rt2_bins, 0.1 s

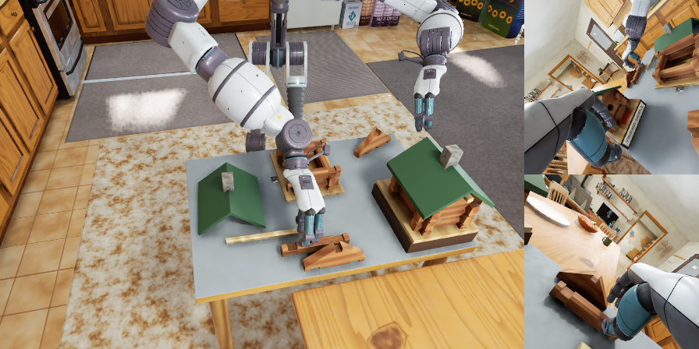R 913 61 72, 29 -7 -96, 93 25 26, 32, tips 21 32 154, 30 84 154, 6 84 154. L 555 442 173, 31 14 -94, -89 38 -24, 36, tips 22 -30 153, 30 -86 154, 5 -86 154. Base. Camera 1473 -38 823, -72 -2 -69, -2 100 0

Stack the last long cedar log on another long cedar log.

0 128 128 123 128 128 128 187 128 128 128 128 128 128 128 128 128 128 128 128 128 128 128 178 128 128 128 128 128 128 128 128 128 128 128 128
